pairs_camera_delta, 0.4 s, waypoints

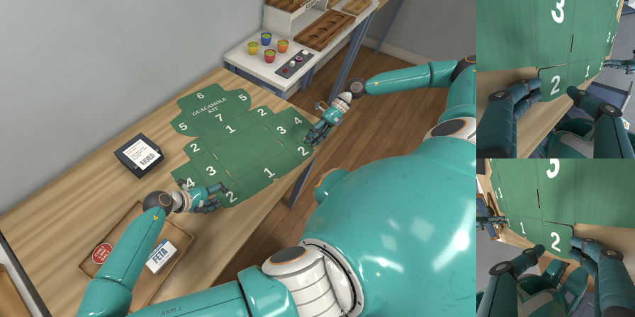R 273 -67 894, -57 75 34, 58 7 81, 38, tips 0 -26 145, 12 29 147, -12 29 148. L -58 123 771, 61 3 79, 55 -73 -40, 38, tips 0 26 145, 12 -29 147, -12 -29 148. Base. Camera 1564, -1 -56 -83

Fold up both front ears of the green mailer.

R: position x=-6 y=-12 z=-25 rotation rx=-7.0 ry=-8.1 rz=+5.3 grip=-7 thumb thumb_x=+0 thumb_y=+0 thumb_z=+0 index index_x=+0 index_y=-8 index_z=-2 middle middle_x=+0 middle_y=-7 middle_z=-2 | L: position x=+3 y=-17 z=-20 rotation rx=+6.8 ry=+7.6 rz=-5.3 grip=-6 thumb thumb_x=+0 thumb_y=+0 thumb_z=+0 index index_x=+0 index_y=+8 index_z=-2 middle middle_x=+0 middle_y=+7 middle_z=-2 | base forward=+0 left=+0 turn_left=+0.0
